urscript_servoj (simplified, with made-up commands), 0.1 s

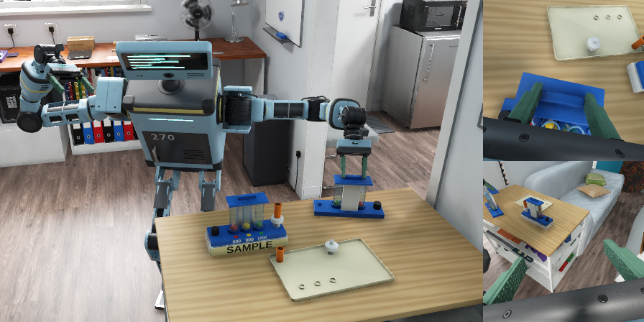R joints 65 75 39 132 -54 85 -2, 305 -296 423, 58 70 -42, 81 -53 25, 110. L joints 138 114 -89 100 -85 70 -14, 379 674 179, 62 1 -79, 2 -100 0, 59. Torso joints 338. Base. Camera 1865 409 975, -89 -7 -46, -9 100 1
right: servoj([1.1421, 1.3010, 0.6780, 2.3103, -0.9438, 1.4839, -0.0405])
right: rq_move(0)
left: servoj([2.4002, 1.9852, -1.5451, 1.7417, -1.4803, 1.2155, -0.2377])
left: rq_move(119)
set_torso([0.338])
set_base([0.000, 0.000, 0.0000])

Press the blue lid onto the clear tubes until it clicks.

right: servoj([1.1410, 1.2991, 0.6788, 2.3112, -0.9446, 1.4853, -0.0401])
left: servoj([2.4000, 1.9862, -1.5457, 1.7412, -1.4786, 1.2167, -0.2441])
left: rq_move(149)
